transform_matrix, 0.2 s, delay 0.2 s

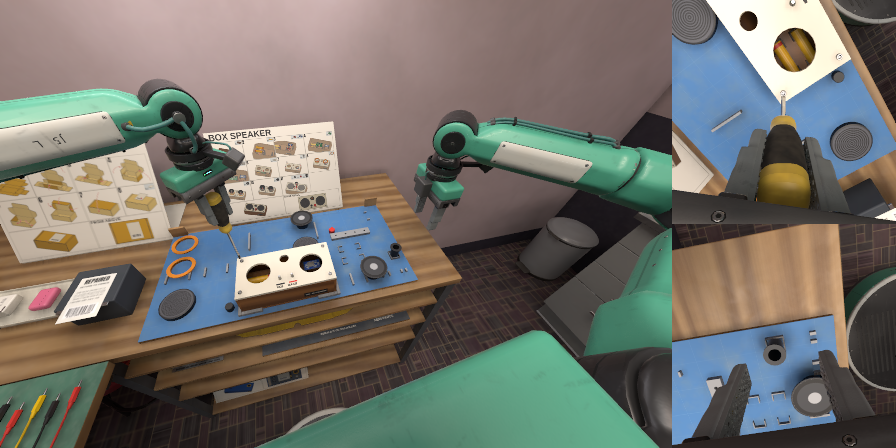R 476 -376 180, 0 0 -100, -100 8 0, 55. L 563 89 245, -1 0 -100, -66 75 0, 29. Base. Camera 133 -27 576, 68 -23 -70, -32 -95 0
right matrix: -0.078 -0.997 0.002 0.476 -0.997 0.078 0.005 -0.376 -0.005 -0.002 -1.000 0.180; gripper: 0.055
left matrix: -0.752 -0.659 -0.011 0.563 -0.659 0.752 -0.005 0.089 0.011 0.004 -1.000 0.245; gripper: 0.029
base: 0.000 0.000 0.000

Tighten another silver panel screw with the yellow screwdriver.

left matrix: 0.046 -0.999 -0.005 0.563 -0.999 -0.046 -0.010 0.089 0.010 0.006 -1.000 0.244; gripper: 0.000
